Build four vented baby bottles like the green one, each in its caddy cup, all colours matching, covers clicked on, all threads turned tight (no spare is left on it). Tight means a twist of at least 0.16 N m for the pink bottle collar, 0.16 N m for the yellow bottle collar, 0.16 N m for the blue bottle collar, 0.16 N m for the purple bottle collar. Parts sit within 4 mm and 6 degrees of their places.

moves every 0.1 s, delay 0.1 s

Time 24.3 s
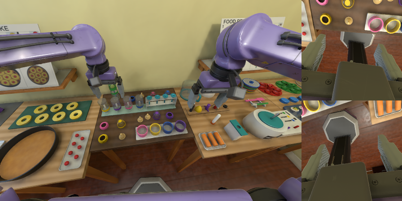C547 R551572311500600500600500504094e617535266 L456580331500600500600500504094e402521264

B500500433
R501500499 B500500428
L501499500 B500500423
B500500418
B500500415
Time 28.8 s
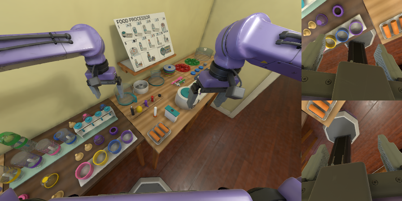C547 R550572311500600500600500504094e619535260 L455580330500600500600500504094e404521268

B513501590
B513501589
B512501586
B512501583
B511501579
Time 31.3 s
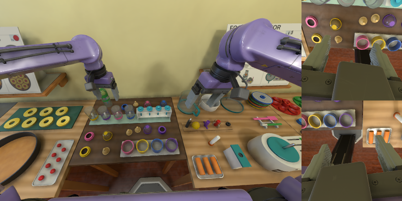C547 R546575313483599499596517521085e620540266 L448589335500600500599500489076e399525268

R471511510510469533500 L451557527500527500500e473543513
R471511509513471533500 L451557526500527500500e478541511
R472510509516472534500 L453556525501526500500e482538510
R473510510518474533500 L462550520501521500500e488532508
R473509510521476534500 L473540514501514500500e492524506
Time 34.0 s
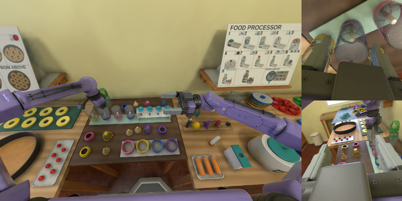C547 R514585325400500495495500600085e628576269 L423633348500600500582500443057e387552277

hold
L500497500
L500483500501500500496e498496496
L500464500e498489492
L501443500501500498500e497484488
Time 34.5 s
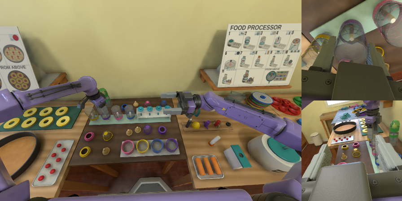C547 R514585325400500495495500600085e628576269 L423630348500600500582500443057e387552277

L501428500500500494500e498481486
L504420500500499486500e495484483
L507418499500500478500e493489482
L517423495501500470500e489497482
L527433491501500464500
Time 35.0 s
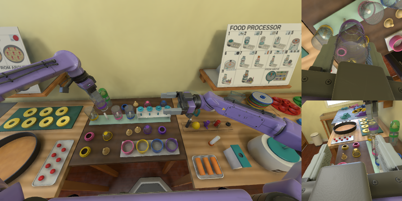C547 R514585325400500495495500600085e628576269 L424599348517598501581486443057e384545270

L542452484502500460500
L553470479502500458500
L563488474502500458500
L568498472501500458500
L570504470501500458500
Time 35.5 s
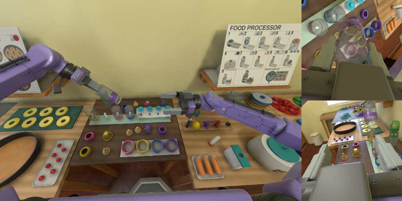C547 R514586325400500495495500600085e628576269 L445583340569573504561446442057e377551262

R498500500 L569505469502500457500
R489500499 L567505469502500457500
R476500498 L564504470502500459500
R460500497 L553504475501499465500
R450500497 L540503481501499473500
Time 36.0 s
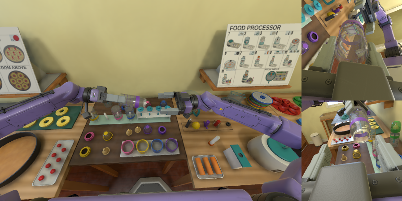C547 R507585325400500495495500600085e625577274 L476585326599515504514422439057e372567258

R453500497500500500500 L523503489500499483500
R463500497
R479500498
hold
hold
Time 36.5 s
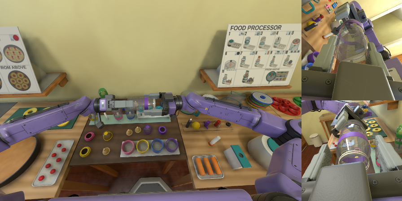C547 R493586324400500495495500600085e620578283 L482586324600500505503420439057e372570259

hold
hold
R500500501
R500500502500500500469
hold
hold
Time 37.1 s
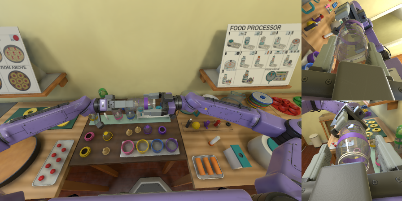C547 R493586324400500495495500600064e619578283 L482586324600500505503421439057e372570259

hold
L500499500500500500519
R500500500500500500495
hold
hold
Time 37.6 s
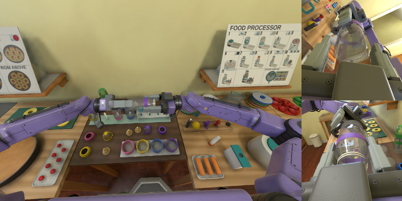C547 R493586324400500495495500600057e619578283 L482585324600500505503420439076e372570259

L498500499
L484500499
R501500499500500499500 L469501500500500503500
R509504497500500495500 L463505510501500514500
R518511493501500488500e512486486 L466511521501501527500
R526521488502499478500 L474514531502501536500e507477514
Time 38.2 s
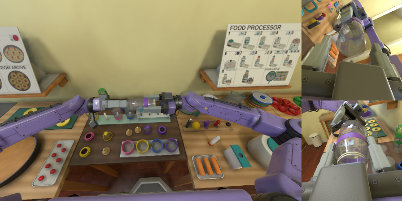C547 R494586324400502495495500600057e619577283 L474586324600504505506421439076e370570254

R529529484502499469500 L480516535501501540500e514471526
R529533482502500463500 L483515536501501541500e519467531
R528535480502500461500 L482514536501501541460
R528534480502500461500 L481513536501501541460
R529534481502500460500 L481512535501502541460
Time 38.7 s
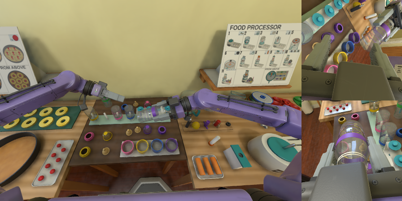C547 R505597317410543495494500600057e624563274 L464592338582557503546437437076e376558264

R531534481502500460500 L481511535501502541488
R532533481502500460500 L481510535500503541500
R532532481502500460500 L479510535500503541500e555468535
R532530480502500460500e470455508 L479508533499503540500e558476534
R533530481502500460500 L482507528500503534500
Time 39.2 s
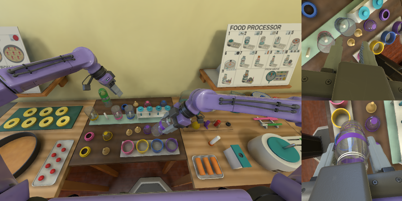C547 R518612309448585497494500600057e619545273 L456597353536593501571474435034e395541279

R532529481502500462500 L487505522500502527500
R527528485502500469500 L493503513500502516500
R518524488502500478500
R510516494 L499501501500500502500
R504508497500500495500
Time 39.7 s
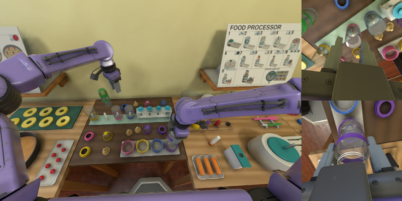C547 R530624302496600500495500600057e602528278 L450599362500600500574500433034e411537288

hold
hold
hold
R498512498
R498524497e492508515
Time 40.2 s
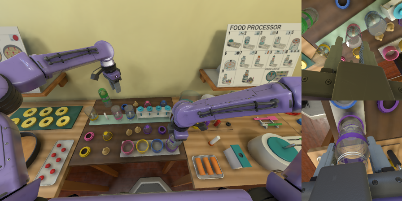C547 R531626301500600500495500600057e599527279 L450599362500600500574500433034e411537288

R498533497
R499530499
R500520500
R500509500500500500517
hold
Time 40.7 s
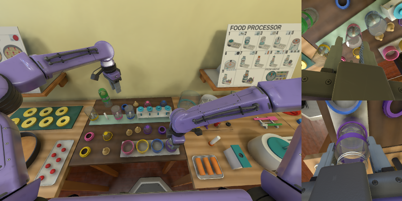C547 R531637301500600500495500600057e595531285 L450599362500600500574500433034e411537288

hold
hold
R500497500
R501485500
R500470501
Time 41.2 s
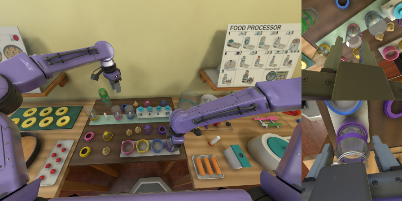C547 R531637301500600500495500600074e595531286 L450599362500600500574500433034e411537288

R497451503e514487475
R492441508e510486476
R480444521
R467456535
R456477547
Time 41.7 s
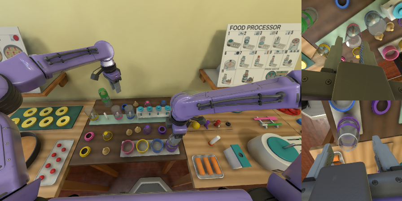C547 R527616305500600500495500600074e598525278 L450599362500600500574500433034e411537289

R450493553500500500462
R448504555e448513538
R449507554
R450508554
R450509554
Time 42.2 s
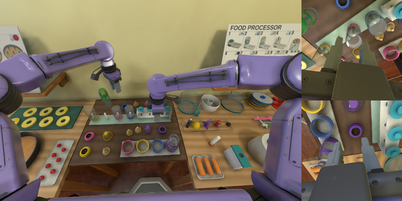C547 R506614327501600500494500600036e578527290 L450599362500600500574500433034e411537288

R449510555
R450511552
R460514542
R472515529501500501500
R487512515
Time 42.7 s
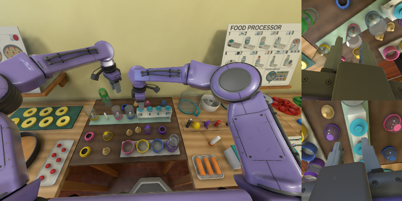C547 R486619349501600499494501600036e551542301 L450599362500600500574500433034e412537288

R495506506
L501499499
hold
hold
R501510502500501500500e502507503 L505512507501500499500
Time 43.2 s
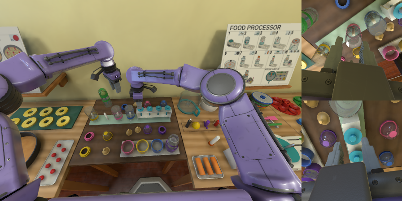C547 R484621351500600500494500600036e548544302 L450599362500600500574500433034e411537288

R502519503e501511505 L512525515502500498500
R502526503e500515506 L521543524503500497500
R501524503 L527553531504500497500
R500516501 L530560534504500496500
R500507500501500500476 L530561535505500496500
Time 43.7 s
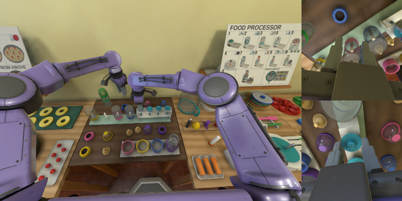C547 R484629352500600500495500600036e548548304 L457613370503600503574500433034e416543294

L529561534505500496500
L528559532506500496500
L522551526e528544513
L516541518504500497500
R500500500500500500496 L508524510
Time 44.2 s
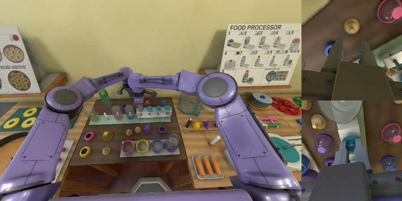C547 R484630352500600501495499600015e548549304 L468638384508599509574500433034e430562303

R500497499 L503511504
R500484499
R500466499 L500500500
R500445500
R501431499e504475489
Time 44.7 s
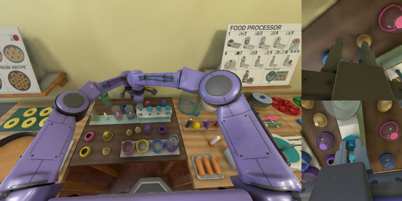C547 R484623352500600501495499600015e549546303 L470643385510599510574500433034e433567304

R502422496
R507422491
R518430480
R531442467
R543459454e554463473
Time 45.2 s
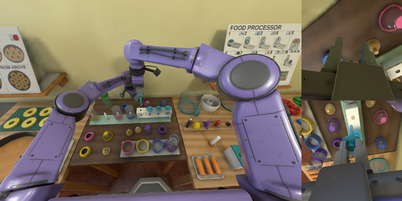C547 R488592348500600501495499600015e553533296 L470643385510599511574500433034e433567304

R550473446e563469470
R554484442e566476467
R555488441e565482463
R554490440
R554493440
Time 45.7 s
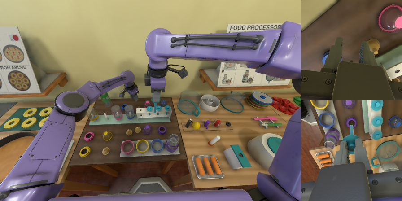C547 R509581325499600502495498600015e578520283 L470643385510599511574500433034e433567304

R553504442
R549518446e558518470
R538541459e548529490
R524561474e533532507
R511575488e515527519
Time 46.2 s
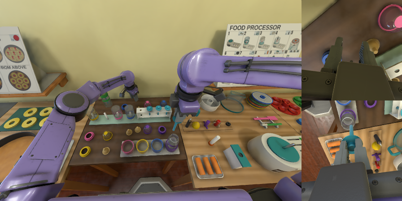C547 R529587303499600501495499600015e604523269 L470642386509599511574500433034e433567305

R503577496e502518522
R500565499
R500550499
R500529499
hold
